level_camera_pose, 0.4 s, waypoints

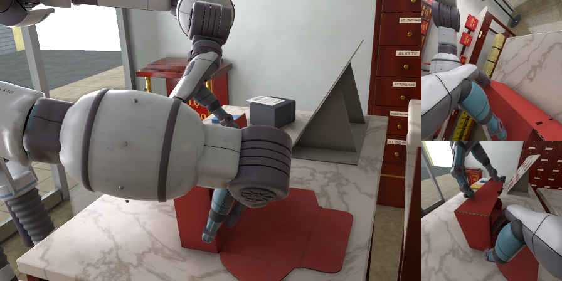R -12 420 664, -43 88 19, 42 0 91, 46, tips 21 25 153, 30 92 155, 5 91 155. L -21 307 803, 37 89 -27, 71 -8 70, 119, tips 21 14 152, 30 -130 153, 7 -131 154. Base. Camera 482, -2 36 93, 100 6 0
R497605416457588519542500591046t500500500i500500500m500500500 L495577451537589473571492570119t500500500i500500500m500500500 B500500500

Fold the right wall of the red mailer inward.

R493606417449583523541500591046t500501500i501498500m500499500 L495581450540589480570484570119m505496501
